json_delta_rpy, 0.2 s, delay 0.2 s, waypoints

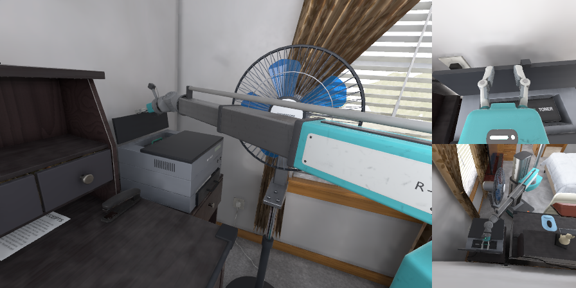R 391 -1050 262, 63 -70 -32, -74 -67 1, 34. Camera 467 -45 437, -41 -86 -31, -91 41 7

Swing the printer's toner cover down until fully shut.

{"arm": {"position": {"x": 29.9, "y": -28.7, "z": -6.8}, "rotation": {"roll": 1.5, "pitch": 1.4, "yaw": 2.9}}}
